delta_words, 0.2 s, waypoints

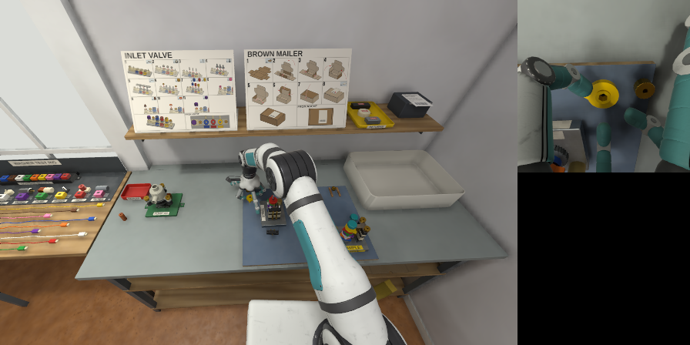R -42 819 658, 0 100 0, 79 0 61, 49, tips 0 -32 133, 112 -36 130, 19 26 133, -19 26 133, -112 -36 129. Base. Camera 857, 0 71 71, 100 0 0

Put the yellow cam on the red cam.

R right 1 down 11 near 1 cw 1 close 1t500500499i500500500m500500500r500500500l500500501 B500500500
